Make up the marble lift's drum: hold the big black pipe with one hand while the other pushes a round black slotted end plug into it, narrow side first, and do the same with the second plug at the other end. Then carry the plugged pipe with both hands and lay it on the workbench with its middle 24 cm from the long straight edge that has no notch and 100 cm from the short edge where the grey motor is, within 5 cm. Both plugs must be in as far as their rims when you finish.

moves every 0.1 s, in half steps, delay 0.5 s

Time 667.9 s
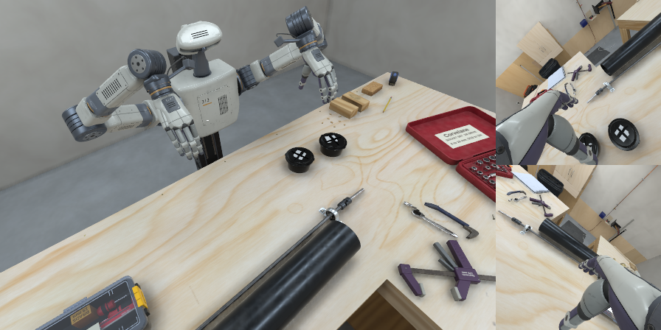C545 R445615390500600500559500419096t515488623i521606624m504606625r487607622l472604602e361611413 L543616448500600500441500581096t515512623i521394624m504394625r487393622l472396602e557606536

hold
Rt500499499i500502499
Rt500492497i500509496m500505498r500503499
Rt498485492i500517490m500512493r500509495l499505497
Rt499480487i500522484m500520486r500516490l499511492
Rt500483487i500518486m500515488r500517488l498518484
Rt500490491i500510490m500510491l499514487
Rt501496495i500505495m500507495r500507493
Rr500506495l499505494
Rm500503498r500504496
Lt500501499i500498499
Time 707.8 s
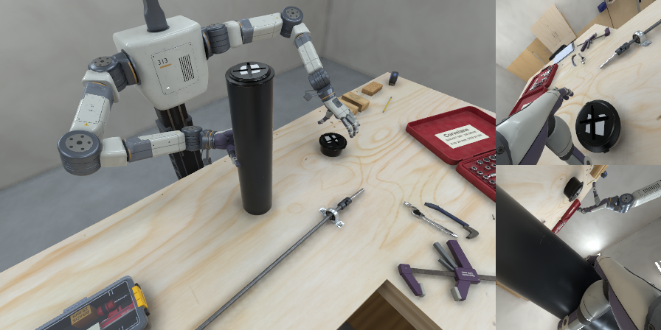C545 R490635396562494422578502562096t517487622i523611620m506610624r489610621l473609599e375610377 L577675469506600494431509572096t515532611i522374611m504374612r487373608l470379588e535595563

L490510493t500497502i499504502m500501500
L487520487t500499501i500502500m500501501
L483528483t500498501i500502501
L483532483t500496503i500502502m500501501
L487532487t500492505i500505503m500502501
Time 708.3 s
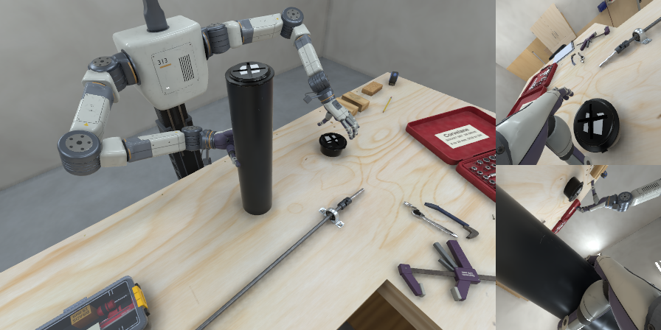C545 R490635396562494422578502562096t517487622i523611620m506610624r489610621l473609599e375610377 L577677469506600494431509572096t515532611i522374611m504374612r487373608l470379588e535595562

L492528494i500504502
L496524500t500504497i500497498m500499500
L500516502m500499500
L500510502
hold
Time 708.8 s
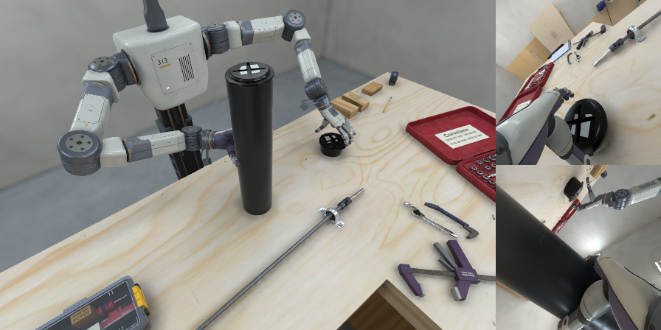C545 R490635396562494422578502562096t517487622i523611620m506610624r489610621l473609599e375610377 L573683465506600494431509572096t515528614i521379614m504376613r487375610l470379588e536597558

L498502502t500501500
hold
Lt500497503i500505504m500505504r500506504l501501502
Rt490530502i500482505m499481502r501487503l501501500 L500498500t500496503
Lt500496503i500505504m500505504r500506504l501502503
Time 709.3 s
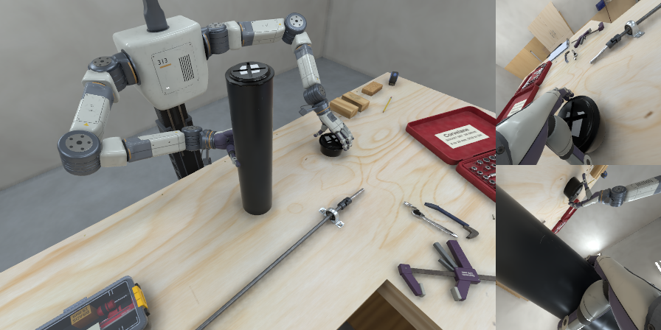C545 R490635396562494422578502562096t517487622i523611620m506610624r489610621l473609599e375610377 L573689465506600494431509572096t515530612i521377613m504376613r487375610l470379588e537599555

Li500506504m500505504r500505503l501504504
Rt491530502i500484505m499482502r500488503l498499501 Lt500498501i500501501m500505504r500504503l501504504
Lt500500499i500500499m500506503r500504503l500505505
Lt500504497m500506503r500504503l500505504
Li500499499m500506503r500505503l500505504
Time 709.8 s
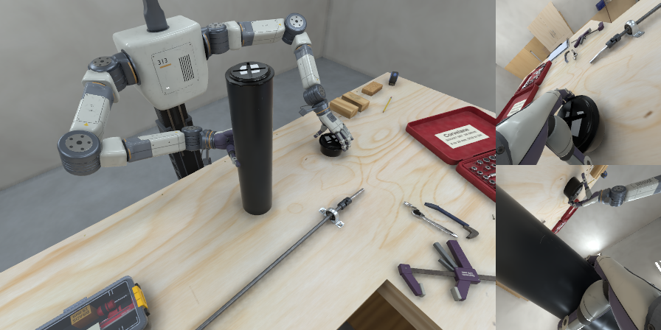C545 R490635396562494422578501562096t517487622i523611620m506610624r489610621l474609599e375610377 L573689465506600494431509572096t515528614i521380616m504380617r487380614l471380590e537599555

Ri500482505m499481502r500487503l500498501 Lt500497502i500502501m500501500r500503502l500505503
Lt500484507i500508504m500502500l500503502
Lt501472510i499514506m500506500
Lt502463508i499519506m500510501r500501500l500501501
Lt502469505i499517505m500511502r500502501
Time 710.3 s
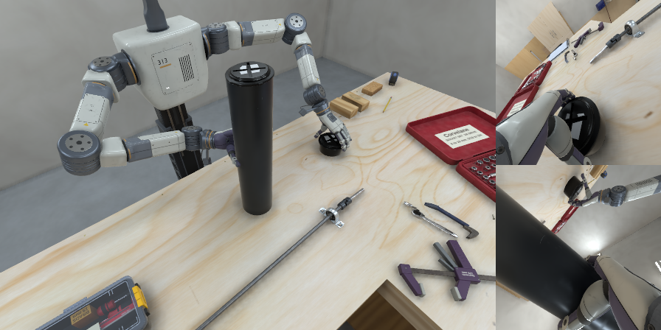C545 R490635396562494422578501562096t517487622i523612620m506610624r489611621l472608599e375610377 L573689465506600494431509572096t515528614i521382616m504388622r488387618l472388597e537599555

Lt500472504i499519506m501513503r500503502l500503502
Li499521506m501515503r500507502l500503502
Rl501500500 L500500502500500500500t498474503r500508502
hold
Li499519504m501513501r501504501
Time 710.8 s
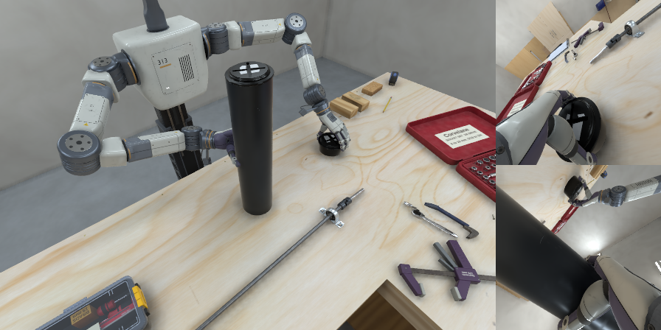C545 R490635396562494422578501562096t517487622i523612620m506610624r489610621l472607600e375610377 L573688465506600494431509572096t516510622i521389620m503391622r488389620l472392600e537599555

hold
R500496502 L498498500
R500492500 L498494500500500502500
R500486502500500498500 L498482502500498504500
R500480502502500494500e498492498 L498464506500494508500t497473503m502514502
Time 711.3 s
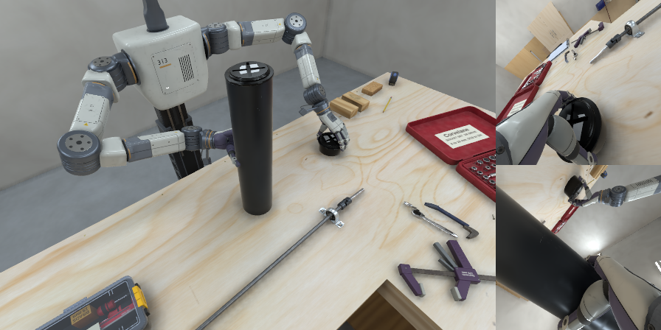C545 R490635396562494422578501562096t517487622i523612620m506610624r489611620l473608600e375610377 L573688465506600494431509572096t516511622i521390621m503392624r487392621l472395602e537599555

R498476502507500488500e496500500 L495442510501488514500
R498478502513500483500i499483505l501499501e496516504 L493424512503484522500
R498484502519500475500e494532506 L493416512502480528500
R500490502524500469500e495546510 L493416512502478534500t496473502m502516502r501506502
R500494504526500465500i499483504l501496503e499554514 L495422514504474540500
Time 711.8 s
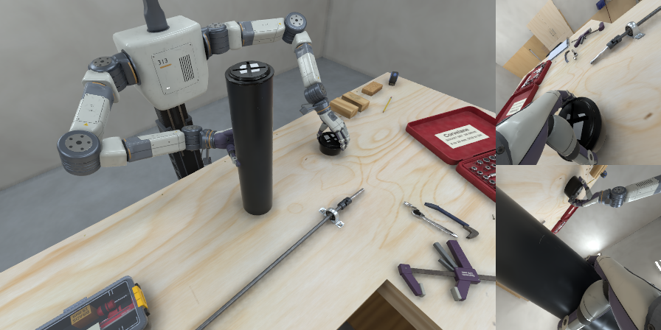C545 R491634396562494422578501562096t517487622i523612620m506610624r489611620l473608600e375609377 L573686465504600494430507571096t517510622i522389620m503391623r487391620l472395602e537598555

R502494504526500465500 L495432512503472544500
R502492504524500465500 L497442510503472544500
R500492504524500465500e509540515 L498452508503470544500t495474502i498522506r501508502
R500492504524500465500e513538517 L500456508503470544500
R500494504526500465500e515538517 L500456508503470546500
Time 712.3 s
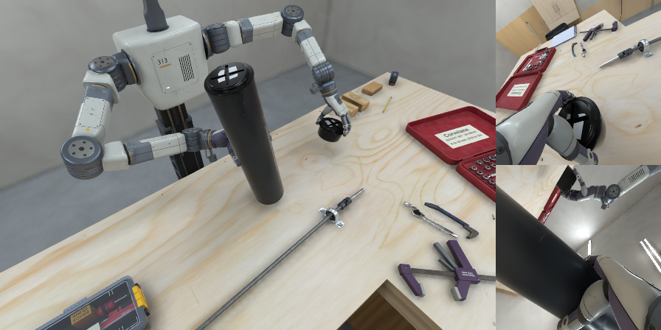C545 R491631396561494421576475560096t518487622i523612620m506610624r489610621l473608600e374615378 L571667468481598494420488558096t516511623i522388620m504390623r488390620l472395602e535593561

R500492504526500467500 L497456510503470546500
R500494504524500467500t487531502l502498501 L497458510503470544500
R502492504524500467500 L497458510503470544500e505490482
R502494504524500467500 L495460510503470544500e503490486
R500492504524500467500 L495460510503470544500t496475502m502517502e503494488
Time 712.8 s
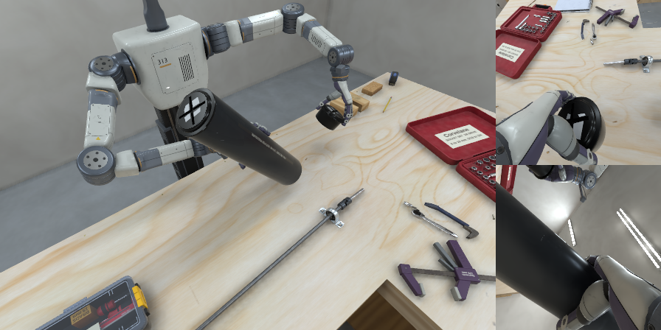C545 R491631396559495419562439550096t519486622i522611620m505610625r489610621l473606601e376628382 L569653470446583487419453535096t515510623i522388620m504390623r488390620l472395602e536589559

R500494504526500467500 L495460512503472544500e503498490
R500492504526500467500 L488464507503472544500
R500492504526502467500 L478466503504474540500
R500492504522502469500t486532501i502484504m501482501l501498501e529524526 L464472494504476536500
R500494504520500473500e527518522 L449478487502478534500t496476502i497523506r501509503
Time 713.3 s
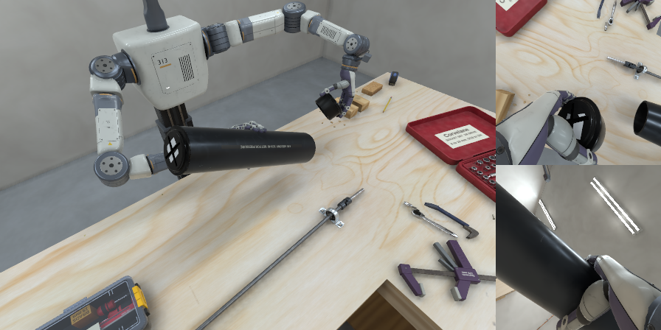C545 R492630396558496418539413531096t519486622i522611620m505610625r489609621l474606601e381638388 L567642471423556470438422513096t515510623i522387620m504390623r488389620l472395602e537587555

R500494504515500479500 L437484478502480530500
R500494504511500487500 L427490474502482526500
R498494502504500494500l500499501 L429492474501486522500
L439494478501488518500t496477502r501511503
L453496483501492512500
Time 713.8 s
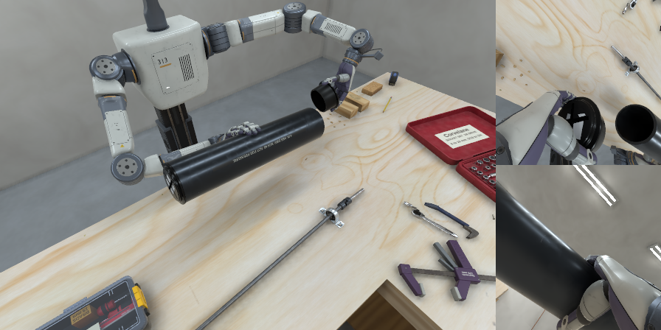C545 R492630397556499418510401509096t518486622i522611620m505610624r488609621l474606601e387646395 L561632470417527452469405499096t515510623i522387620m504390623r488389620l472395602e537588554

R500496502498500502500m501482502r502487503l500496502 L469498488500494508500
L482498495
R500494504 L492498500500498502500
Rl500499501
hold
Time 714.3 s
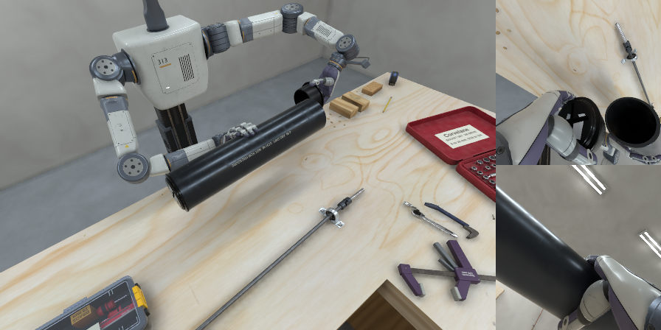C545 R492629397557500418500400501096t517487622i522611620m505610624r488610621l474608600e390649398 L545629463420511440491401495096t515510623i521387620m504390623r488390620l472395602e535590560

hold
Rl500496503 L509496488
L520494471e512486463
L533492448e520482435
L542490432500500500500e521482417
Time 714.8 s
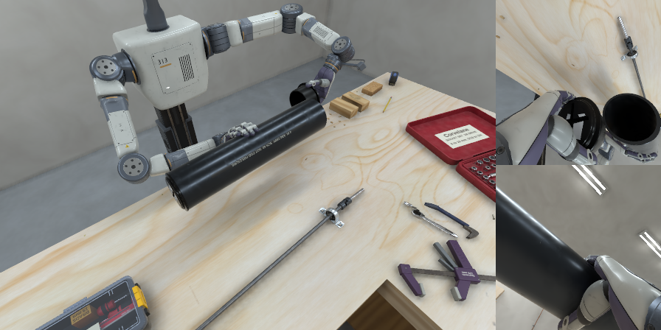C545 R492629397557499418500400501096t517487622i522611620m505610624r488610621l474607600e390649399 L542629461422508438494400495096t515510623i521388620m504390623r488390620l472395602e535590562

L544490426e519494409
R498496500 L538490432500500502500e515506413
L519494449e507512440
L500496468e504512468
L487496481t497477502i497524505m503518502r501512503
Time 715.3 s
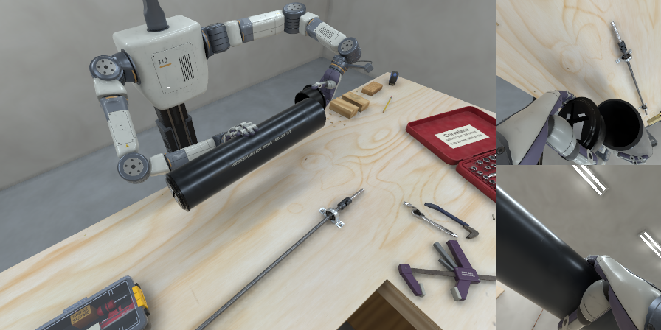C545 R492629397557499417500400501096t517487622i522611620m505610624r488610621l473607601e390649398 L547628454421508439494400495096t515510623i521388620m504390623r488390620l472395602e537588554

L479496487
L477496487
L479498487
L475498485
L475498487
